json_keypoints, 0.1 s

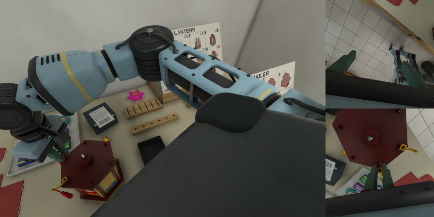R 484 12 978, 1 1 -100, -64 77 0, 13. L 279 403 1147, 0 0 -100, 0 -100 0, 110. Base. Head -45 46. Camera 125 -57 1394, 49 -49 -72, -71 -71 0
{"right": {"points": [483.4, 11.5, 1097.5, 494.7, -0.2, 977.5, 473.8, 24.7, 977.5]}, "left": {"points": [278.8, 402.2, 1267.0, 279.5, 337.7, 1146.7, 279.3, 467.7, 1147.2]}, "base": [0.0, 0.0, 0.000], "head": [-0.785, 0.809]}

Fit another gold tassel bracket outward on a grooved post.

{"right": {"points": [483.4, 11.6, 1091.5, 493.5, 1.2, 971.5, 475.0, 23.3, 971.5]}, "left": {"points": [278.8, 402.2, 1267.0, 279.5, 337.7, 1146.8, 279.2, 467.7, 1147.3]}}
